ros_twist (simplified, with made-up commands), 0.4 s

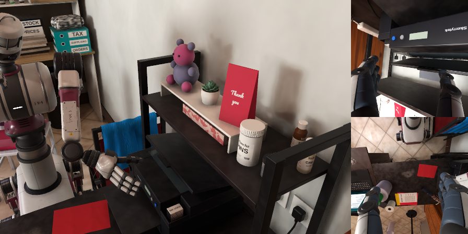R 460 -75 549, 0 0 -100, 0 100 0, 126, tips 0 -75 145, 23 74 147, 0 74 147, -23 74 147. L 709 327 225, 44 80 -41, -88 48 -2, 126, tips 0 76 145, 23 -74 147, 0 -74 147, -23 -74 147. Camera 1443 74 892, -76 42 -50, 48 88 0

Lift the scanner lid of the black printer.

right_twist: {linear: {x: 0.000, y: 0.000, z: 0.000}, angular: {x: 0.00, y: 0.00, z: 0.00}}
right_gripper: {position: 0.126}
right_thumb: {thumb_x: 0.000, thumb_y: 0.000, thumb_z: 0.000}
right_index: {index_x: 0.000, index_y: 0.000, index_z: 0.000}
right_middle: {middle_x: 0.000, middle_y: 0.000, middle_z: 0.000}
right_ring: {ring_x: 0.000, ring_y: 0.000, ring_z: 0.000}
left_twist: {linear: {x: 0.020, y: 0.077, z: -0.041}, angular: {x: 0.13, y: -0.32, z: -0.62}}
left_gripper: {position: 0.126}
left_thumb: {thumb_x: 0.000, thumb_y: 0.000, thumb_z: 0.000}
left_index: {index_x: 0.000, index_y: 0.000, index_z: 0.000}
left_middle: {middle_x: 0.000, middle_y: 0.000, middle_z: 0.000}
left_ring: {ring_x: 0.000, ring_y: 0.000, ring_z: 0.000}
